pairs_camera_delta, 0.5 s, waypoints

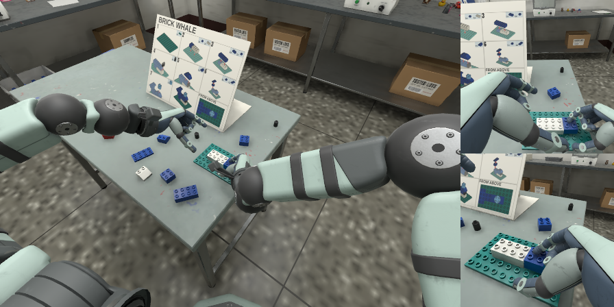R -12 38 613, -59 13 80, 58 -62 53, 28, tips 13 11 104, 13 67 106, 5 37 62, -8 34 55. L -81 -46 538, 70 57 44, -21 74 -64, 53, tips 12 5 104, 13 -84 105, 5 -37 62, -9 -34 55. Base. Camera 1332, 0 -65 -76

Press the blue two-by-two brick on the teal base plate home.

R: position x=-1 y=+14 z=+11 rotation rx=+0.0 ry=-0.4 rz=-0.4 grip=+1 thumb thumb_x=-1 thumb_y=+0 thumb_z=+0 index index_x=+0 index_y=+0 index_z=+0 middle middle_x=+0 middle_y=+0 middle_z=+0 ring ring_x=+0 ring_y=+0 ring_z=+0 | L: position x=+0 y=+0 z=+1 grip=-1 thumb thumb_x=+0 thumb_y=+0 thumb_z=+0 index index_x=-1 index_y=+0 index_z=+0 middle middle_x=+0 middle_y=+0 middle_z=+0 ring ring_x=+0 ring_y=+0 ring_z=+0 | base forward=+0 left=+0 turn_left=+0.0
